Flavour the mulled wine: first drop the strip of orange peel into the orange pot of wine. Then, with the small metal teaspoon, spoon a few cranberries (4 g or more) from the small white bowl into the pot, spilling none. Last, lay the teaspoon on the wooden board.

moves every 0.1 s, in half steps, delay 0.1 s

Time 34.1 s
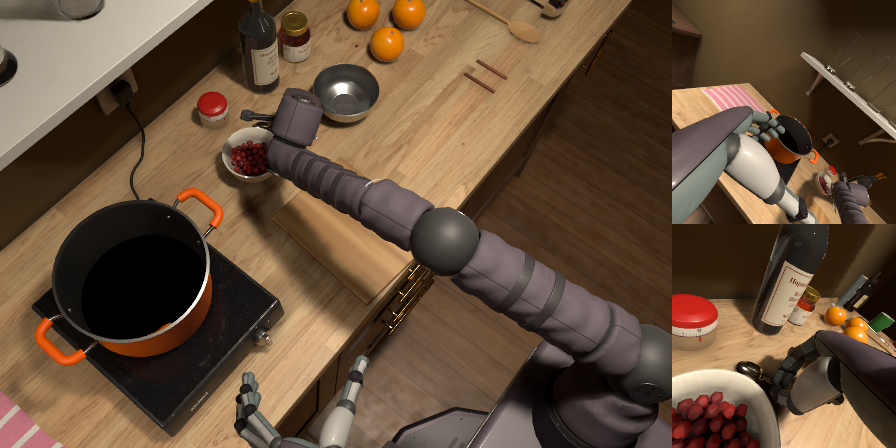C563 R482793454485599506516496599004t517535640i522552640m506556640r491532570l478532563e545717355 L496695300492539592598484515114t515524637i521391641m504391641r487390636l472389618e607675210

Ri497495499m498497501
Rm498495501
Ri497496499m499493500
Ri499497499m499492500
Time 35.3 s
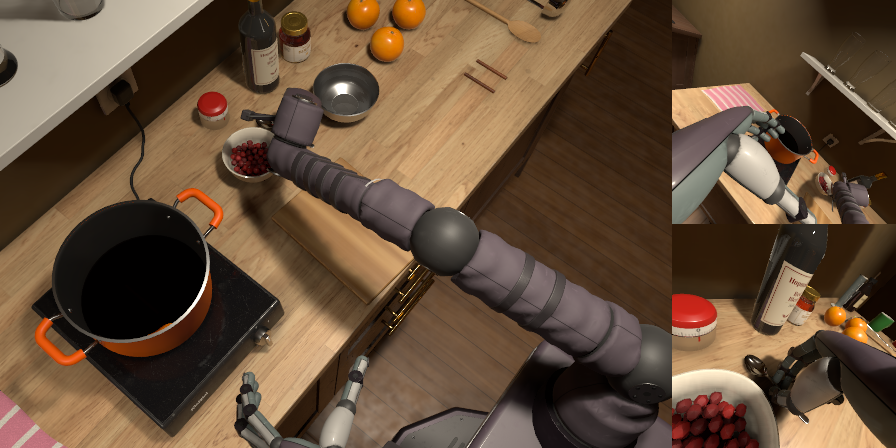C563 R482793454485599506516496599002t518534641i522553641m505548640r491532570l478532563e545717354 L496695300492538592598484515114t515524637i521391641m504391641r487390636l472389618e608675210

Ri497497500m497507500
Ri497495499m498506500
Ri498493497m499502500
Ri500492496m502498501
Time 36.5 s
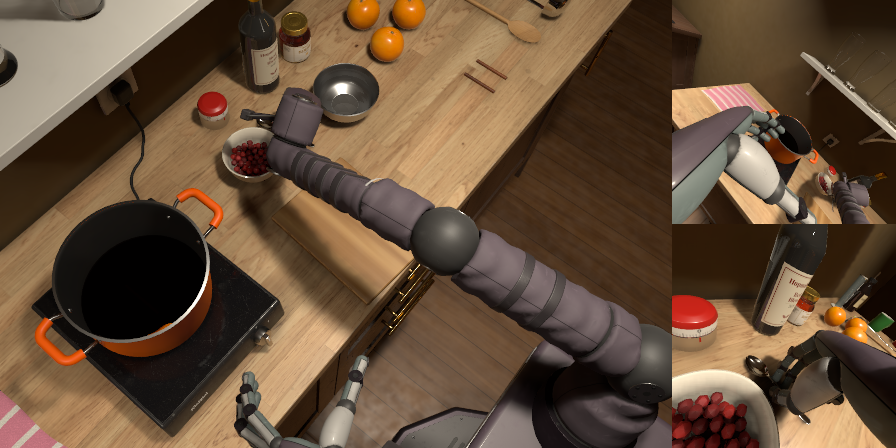C563 R482792454485599506516496599002t518535641i523555642m504549641r491532570l478532563e545717354 L496695300492538592598484515114t515524637i521391641m504391641r487390636l472389618e608675210

hold
Ri497495499m500502501
Ri497494499
Ri497494498m501501502
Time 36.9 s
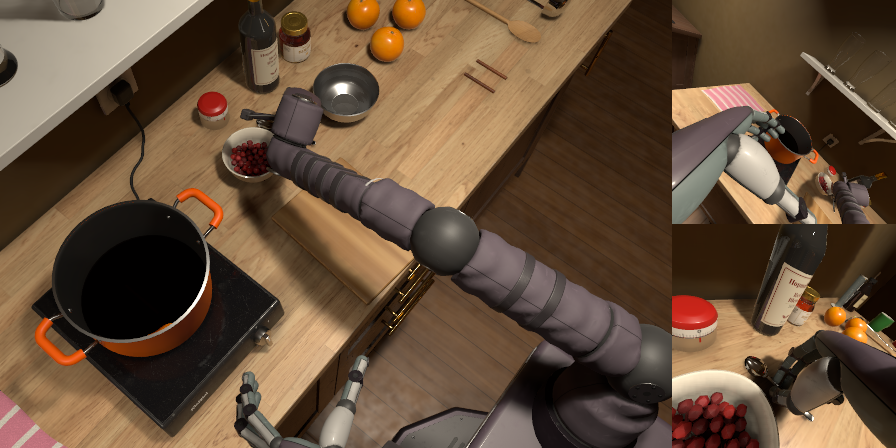C563 R482792454485599506516496599001t517535640i521553641m504550640r491532570l478532563e545717354 L496695300492538592598484515114t515524637i521391641m504391641r487390636l472389618e608675210

Ri499497499m501500501
Ri501501500m500499500
Ri502503501
Rm499499499
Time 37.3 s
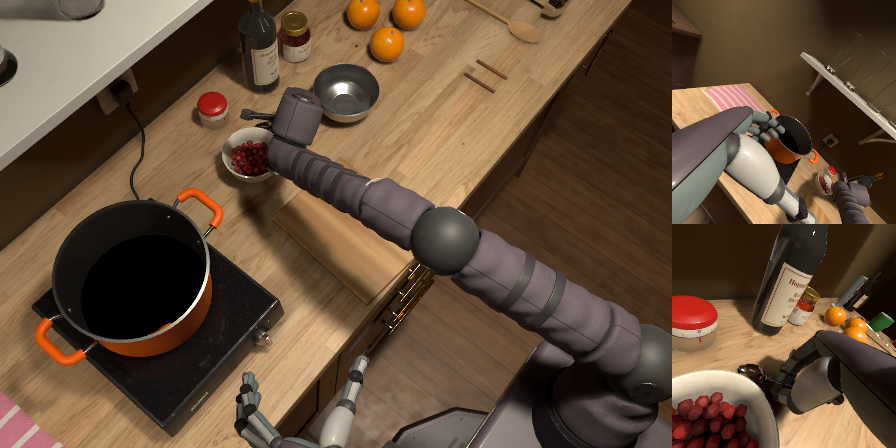C563 R482792454485599506516496599000t517538640i519550640m504550642r491532570l478532563e545716354 L496695300492538592598484515114t515524637i521391641m504391641r487390636l472389618e608675210

Ri501501500
hold
hold
hold
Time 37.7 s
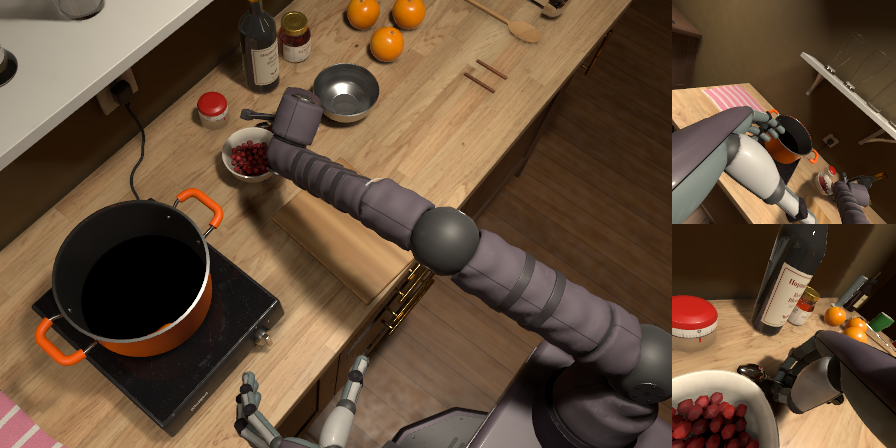C563 R482792454485599506516496599000t517538640i521552641m504550641r491532570l478532563e545716354 L496695300492538592598484515114t515524637i521391641m504391641r487390636l472389618e608675210

R494498501500498500500
R487498505500496500500
R479498508500494500500
R478498510500494500500
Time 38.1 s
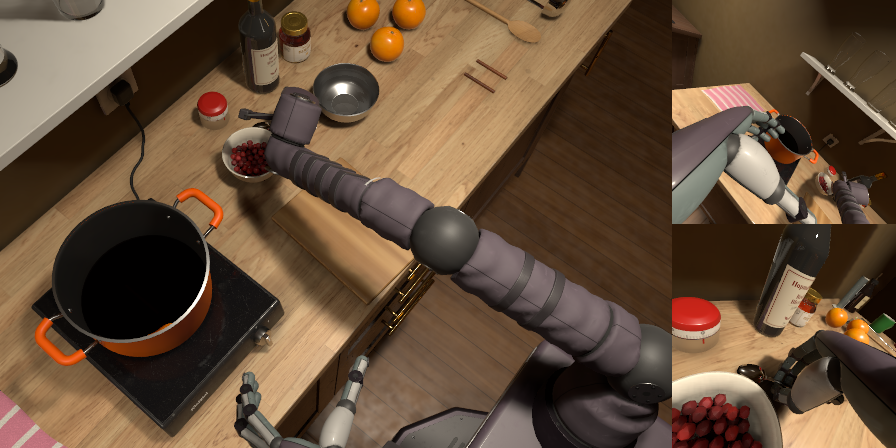C563 R480792455485599506514496599000t517538640i521552641m504550641r491532570l478532563e545717355 L496695300492538592598484515114t515524637i521391641m504391641r487390636l472389618e608675210

R477498509501494502500
R480496509501494502500
hold
R492498502
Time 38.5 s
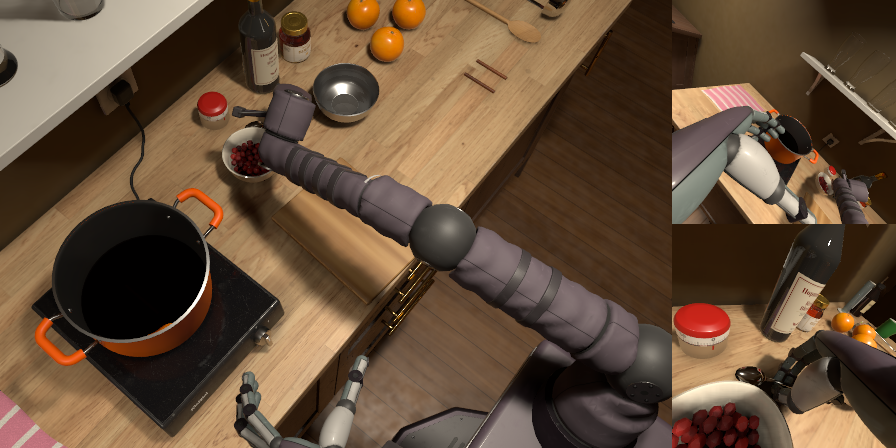C563 R476792456484599506511496599000t517538640i521552641m504550641r491532570l478532563e546722358 L496695300492539592598484515114t515524637i521391641m504391641r487390636l472389618e608675210

hold
hold
hold
Rt498490500i503503500m502506500
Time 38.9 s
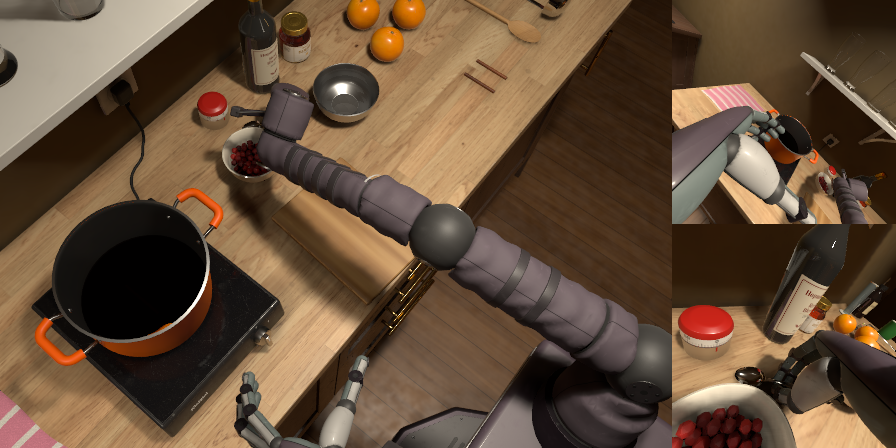C563 R476792457484599506510496599000t517538640i521552641m504550641r491532570l478532563e546723359 L496695300492538592598484515114t515524637i521391641m504391641r487390636l472389618e608675210

Rt498486500i503507500m502510500
Rm502509500
hold
Ri500501500m501501500
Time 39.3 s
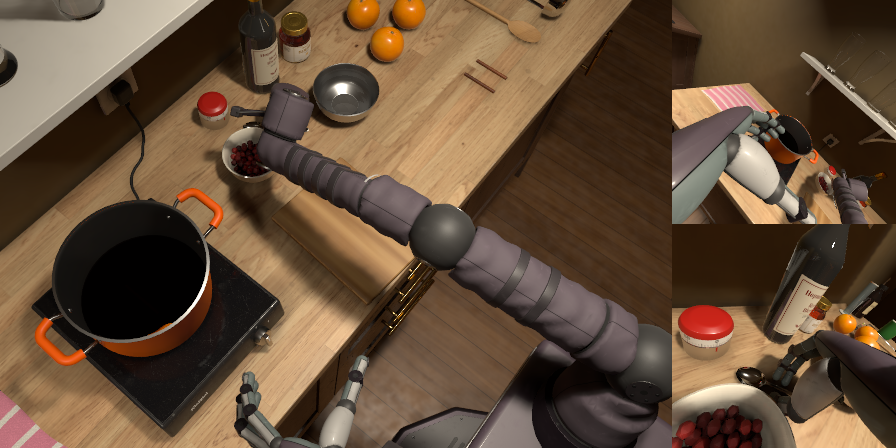C563 R476792457484599506510496599018t515526640i524559641m506559641r491532570l478532563e546723359 L496695300492538592598484515114t515524637i521391641m504391641r487390636l472389618e608675210

hold
hold
hold
R508496498500496500500t501499500
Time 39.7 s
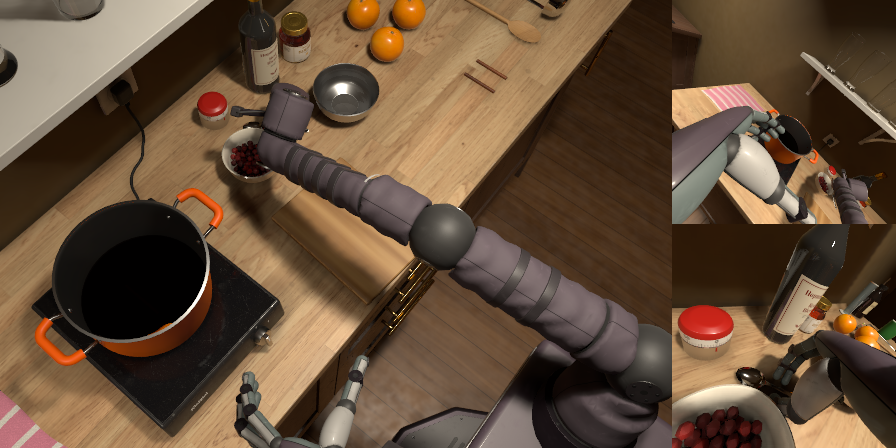C563 R476792457484599506510496599019t515525639i524559641m507559641r491532570l478532563e546723359 L496695300492538592598484515114t515524637i521391641m504391641r487390636l472389618e608675210

R517496497501494502500
R526496497500492504500
R531498498500490504500t500501500
R530498496500490504500
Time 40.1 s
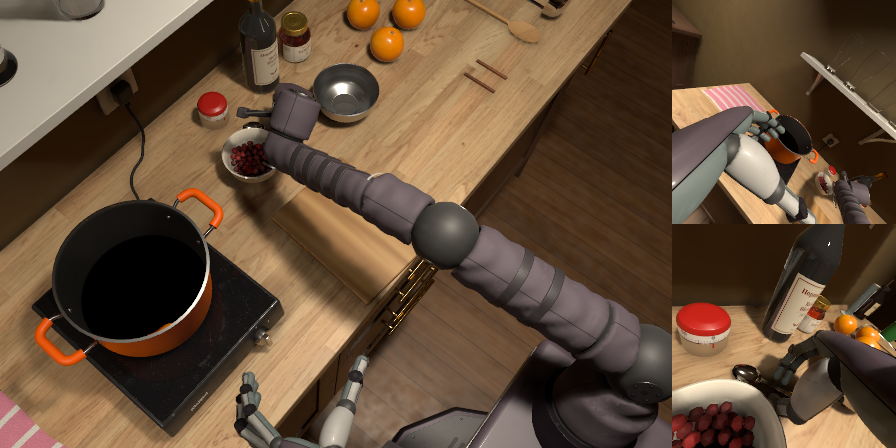C563 R478792456482598505507496600020t515524639i524559641m507559641r491532570l478532563e546719358 L496695300492538592598484515114t515524637i521391641m504391641r487390636l472389618e608675210

R526500497499490503500
R517504497499494503500
R509506499
R503510498
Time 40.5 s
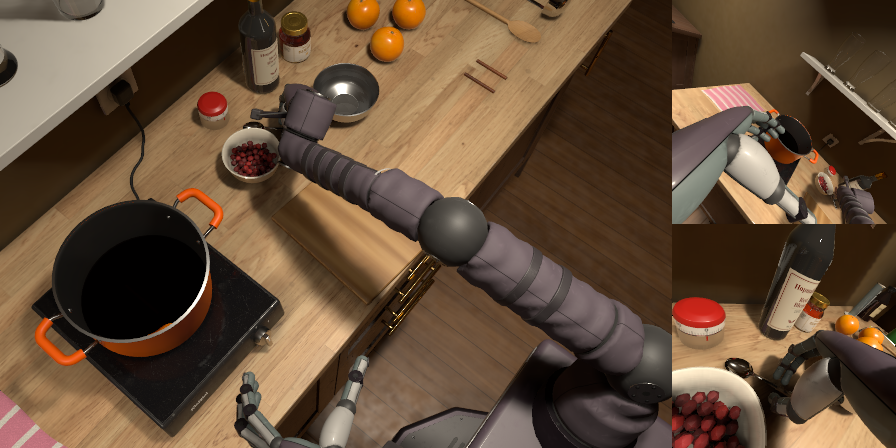C563 R482793456480598504502496600019t515525639i524559641m507559641r491532570l478532563e547713357 L496695300492538592598484515114t515524637i521391641m504391641r487390636l472389618e608675210

R502510499
hold
Rt499499500
hold
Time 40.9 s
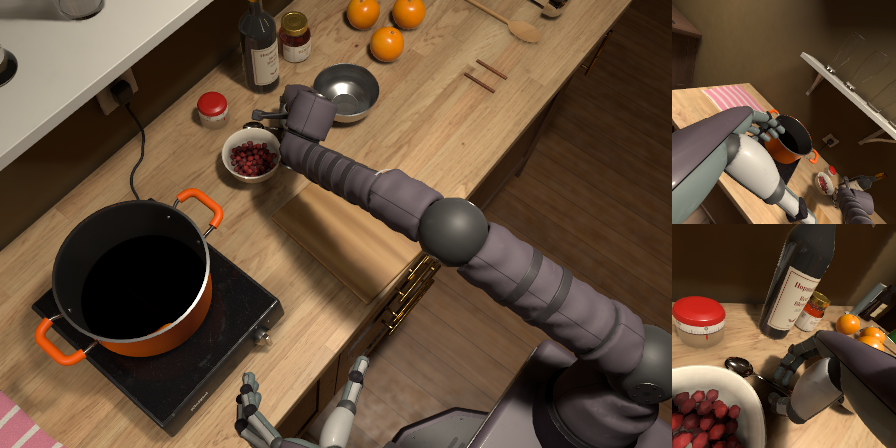C563 R482793456480598504502496600019t515525639i524559641m507559640r491532570l478532563e547713357 L496695300492538592598484515114t515524637i521391641m504391641r487390636l472389618e608675210

hold
Rt500504500i500495500m500496500
hold
Ri500495500
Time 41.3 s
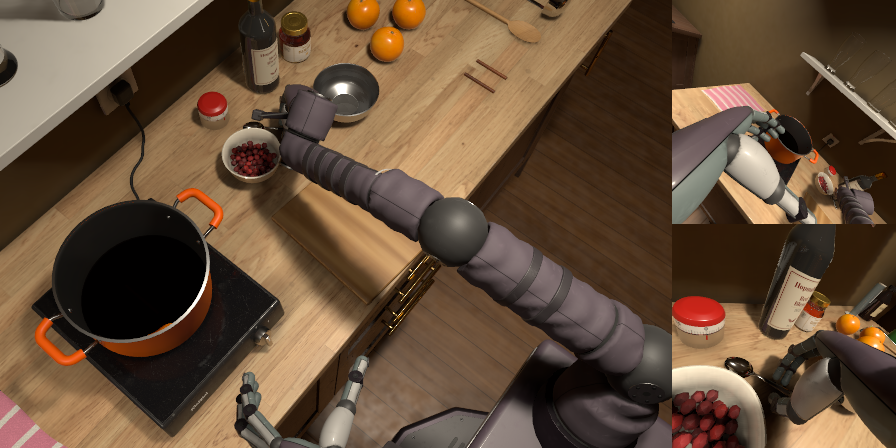C563 R482793456480598504502496600017t515525639i524557641m507557640r491532570l478532563e547713357 L496695300492538592598484515114t515524637i521391641m504391641r487390636l472389618e607675210

Rt500504500i500495500m500496501
Rt500504500i500495500m500496501
Ri500495500m500496501
Rt499504500i500494500m500496500
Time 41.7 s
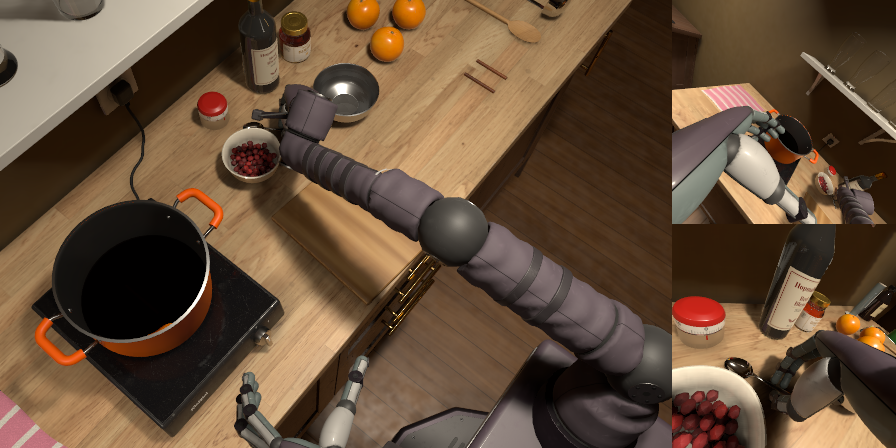C563 R482793456480598504502496600007t516529639i524551641m507552640r491532570l478532563e547713357 L496695300492538592598484515114t515524637i521391641m504391641r487390636l472389618e607675210

Rt499504500m500496501
Rt499500500i500499499m500496500
Rt500501500i499497499m499500500
Rt501513496i497492496m499495497r500500499l500500498
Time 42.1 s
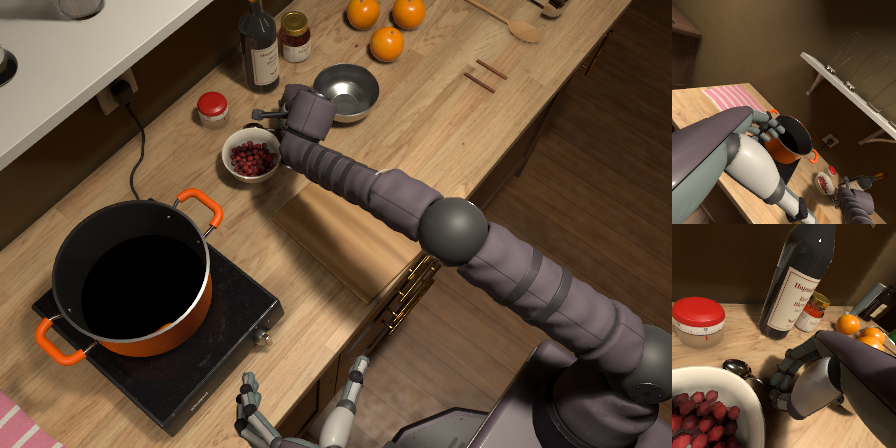C563 R482793456480598504502496600003t515530640i524548641m507549640r491532570l478532563e547713357 L496695300492538592598484515114t515524637i521391641m504391641r487390636l472389618e607675210

Rt502526491i496487494m499490494r500500496l500500497
Rt503533486i495483491m499486492
R503508498t503529488i496485492m499488493r500500496l500501497
Rt502524491i495486493m499489495r500501496l500501497
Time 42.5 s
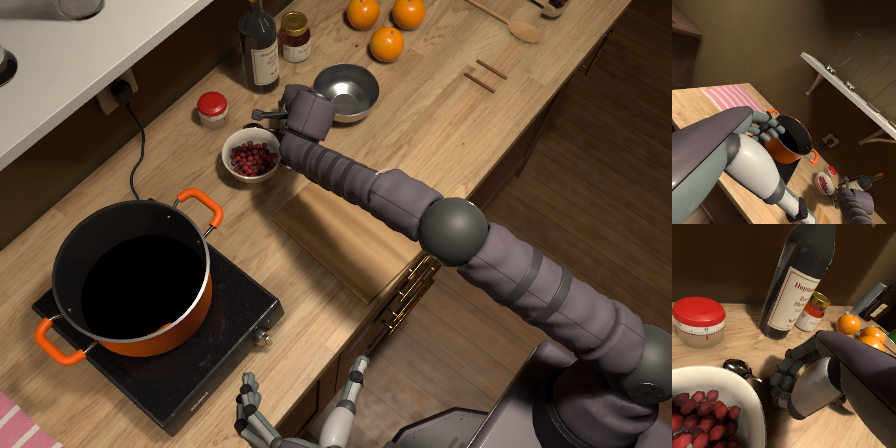C563 R482793456480598504502496600000t515537638i524544639m506547638r491532566l478532560e547713357 L496695300492538592598484515114t515524637i521391641m504391641r487390636l472389618e607675210

Rl500501497
Rt503521491m500490495r500501497l500501497
Rt503522491i497487494r500501497l500501497
Rt503523490m500489493r500501497l500501497
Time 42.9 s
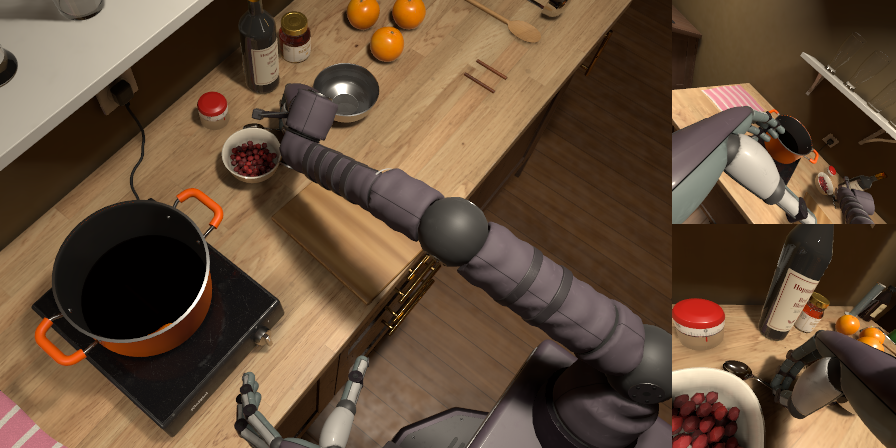C563 R482792456479598504502496600000t515538637i522545639m505547639r491534562l478533556e547713357 L496695300492538592598484515114t515524637i521391641m504391641r487390636l472389618e607675210

hold
Rt503525489i496486493r500501498l500501498
R502508496
R502502496m499488493r500502498l499501499
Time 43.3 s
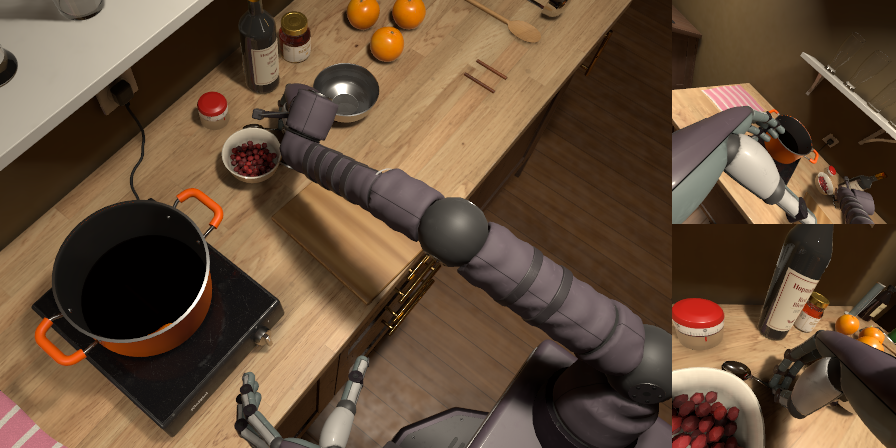C563 R482792456479598504502496600000t516538637i526544640m506546639r491535559l478534553e547713357 L496695300492538592598484515114t515524637i521391641m504391641r487390636l472389618e607675210

R501496497i492488494l499501499
R502486499
R498468497t503519492m501488494
R494450494t503514494i496491495m501492496
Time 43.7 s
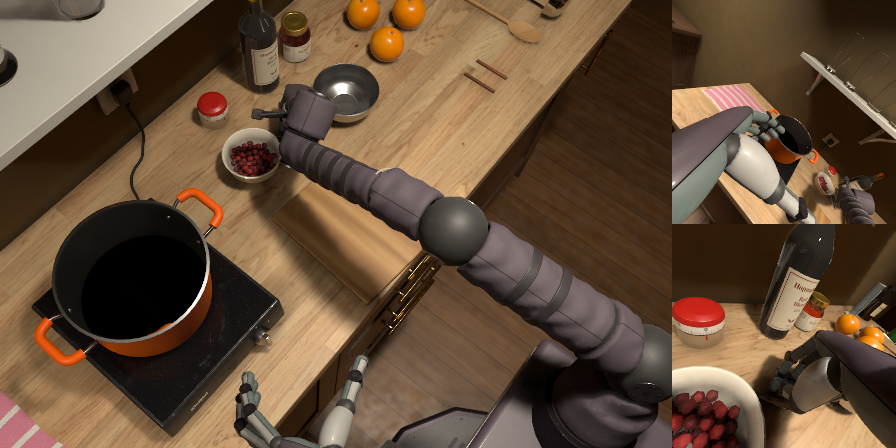C563 R482792456480598504502497600000t515551633i522540638m504541636r491537557l477535552e548713357 L496695301492539592598484515114t515524637i521391641m504391641r487390636l472389618e607675210

R492442493500498500500t503513494i497490494
R495454496t503514493m500492496
Rt505512494m501495499
Rt502499501i499500500m501501502
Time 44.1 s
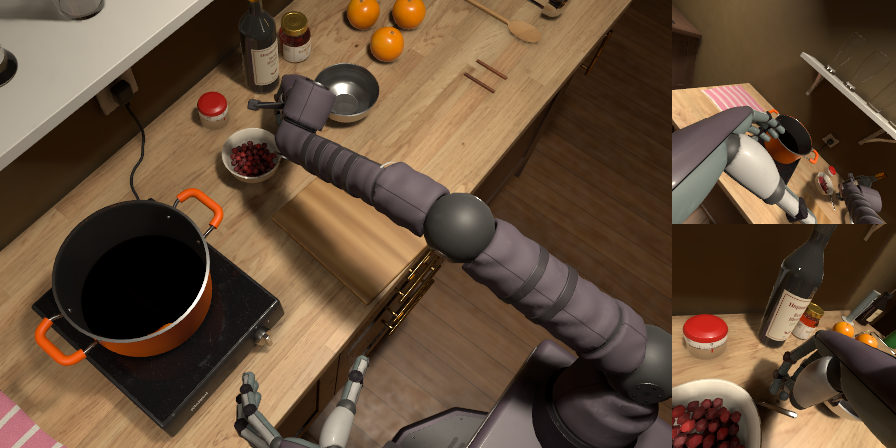C563 R481784455480598504502497600000t516561629i521534635m505533632r491537557l477535552e549709356 L496695300492538592598484515114t515524637i521391641m504391641r487390636l472389618e608675210

Rt500487507i501506504m501507506r500499501l500500501
Rt500482509i501508505m501509506r499501498l500501499
Rt499480509i502508503m501509505
Rt497478509i502508502m501511505r500499502l501499502
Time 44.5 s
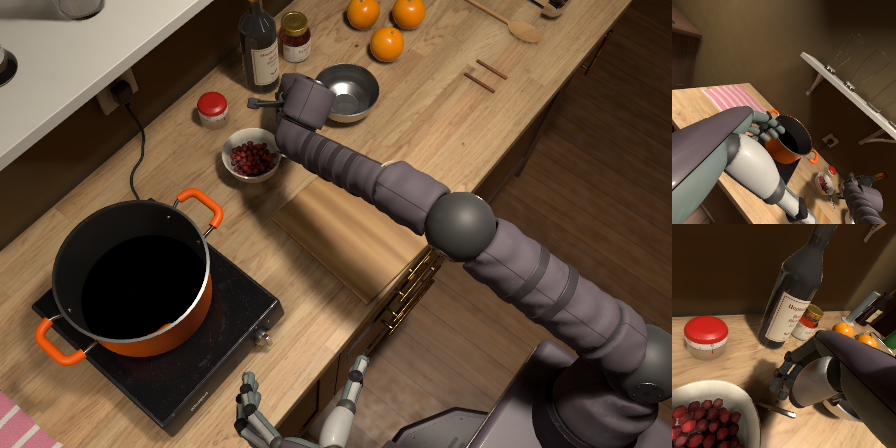C563 R480783455480598504501497600000t517559631i522538638m505535635r491537557l477536552e549709356 L496695300492539592598484515114t515524637i521391641m504391641r487390636l472389618e608675210

Rt497478509i503507502m501512505r501496508l501497506
Rt497479508m500511505r501496510l501496508
Rt496479507i503506503m500511504r500498508l500498506
Ri503506503r500499505l500499504
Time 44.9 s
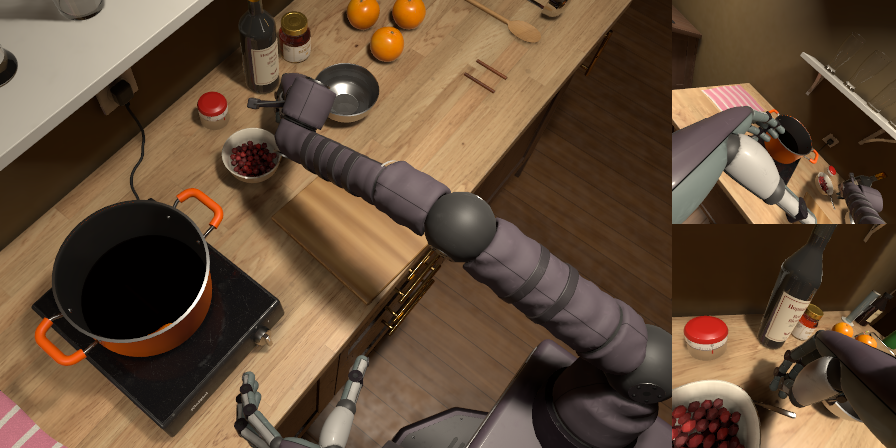C563 R480783455480598504501497600000t517558632i523540638m505537636r491533565l478533558e549709356 L496695300492539592598484515114t515524637i521391641m504391641r487390636l472389618e608675210

Ri503505504
Rt495483505
Rr500500499l500500499
Ri503505502
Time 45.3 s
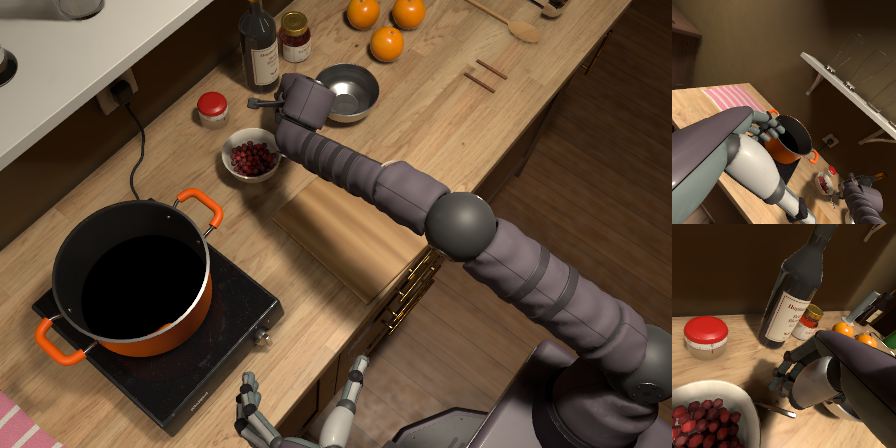C563 R480784455480598504501497600000t517555632i524540640m505538635r491532568l478532561e549709356 L496695300492539592598484515114t515524637i521391641m504391641r487390636l472389618e608675210

Rm500508505
Rt494485505i503505503r500501498l500500499
Rt494486504m499508505r500501498l500501499
R502488499t494485504i502504502m499510505
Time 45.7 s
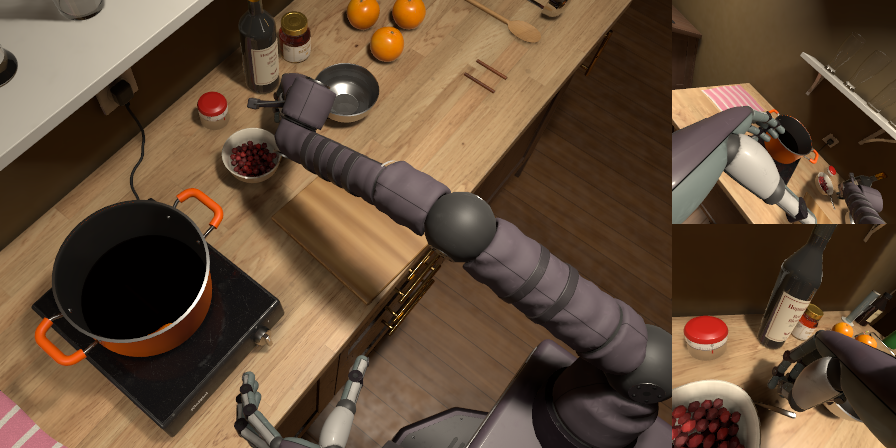C563 R480784455480598504501497600000t516552633i526543642m505538635r491533566l478532559e549709356 L496695300492538592598484515114t515524637i521391641m504391641r487390636l472389618e608675210

R502470499t494477504i503512502m499518506r500499502l500500501
R500456493502496503500t495469504i503520502m499524505r500499504l500499503
R497450483502488508500t495470503i500520500m498524503r500499505l500499504
R498456476504482511500t499483501i499515500m501516500
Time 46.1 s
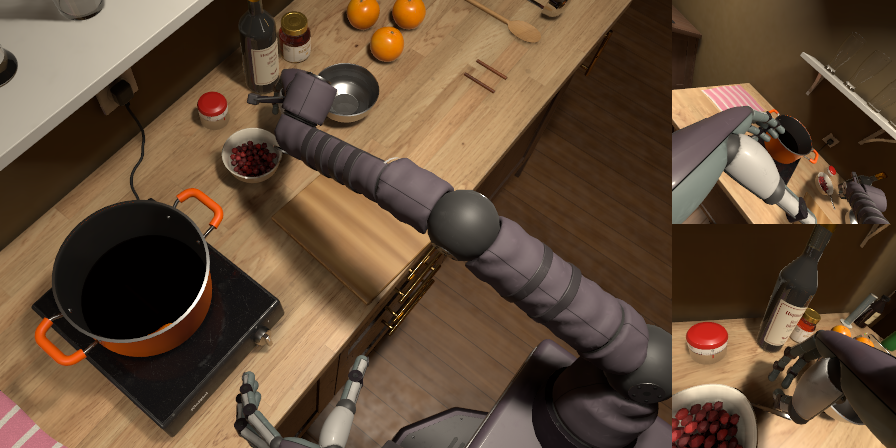C563 R480778454479598504499496600023t511523637i529561643m503561640r491532569l478532561e551705355 L496695300492539592598484515114t515524637i521391641m504391641r487390636l472389618e608675210

R496464472505478513500t501493500i498507498m502508500r500500501
R499476478504482511500t502498501i498502499
R498486485t502500501i498500498m501500500
Rt502500501i498500499
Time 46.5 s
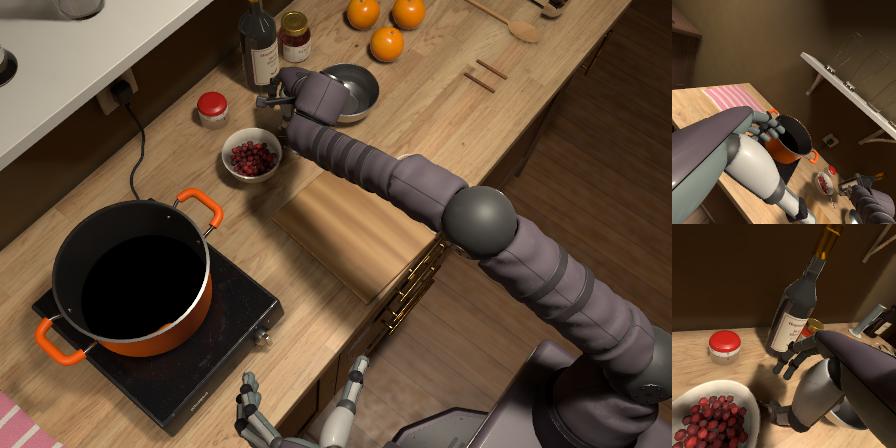C563 R479774451472596504490493599038t512516638i526567642m505569640r491532570l478532563e553698353 L496695300492538592598484515114t515524637i521391641m504391641r487390636l472389618e608675210

hold
R502498499500498500500
R502498499i499500500m501499501
Rt501501501
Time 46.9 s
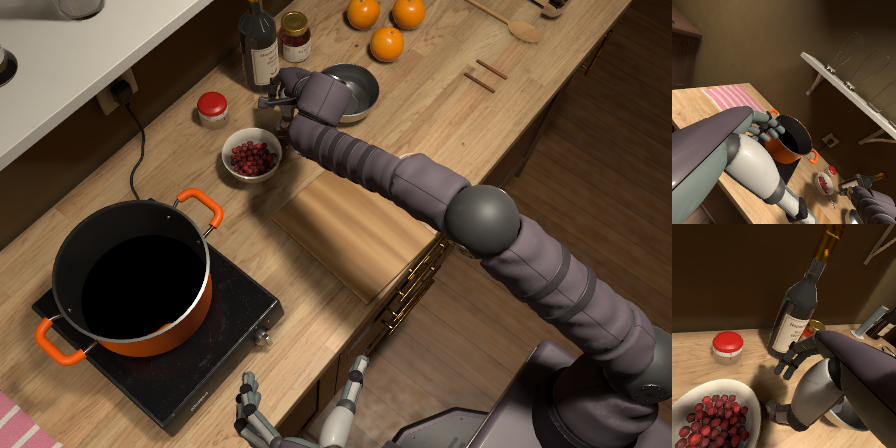C563 R479773451472596503488493599037t514516639i525567641m505569640r491532570l478532563e554697352 L496695300492539592598484515114t515524637i521391641m504391641r487390636l472389618e608675210

Rm501499500
Rt501496502i499506501m500495497
Rt500483503i497520503m499481484
Rt501472501i497533501m499468461
